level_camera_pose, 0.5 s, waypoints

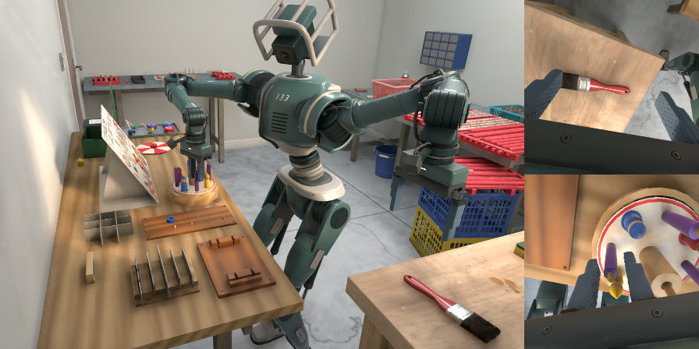R -208 541 1195, 0 100 0, -75 0 66, 30. L 309 357 625, 0 100 0, -50 0 87, 110. Base. Camera 642, 1 40 91, 100 -3 0
R448635549500600500425500566030 L577589406500600500450500587110 B500500500

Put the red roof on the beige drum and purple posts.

R448628549500600500425500566050
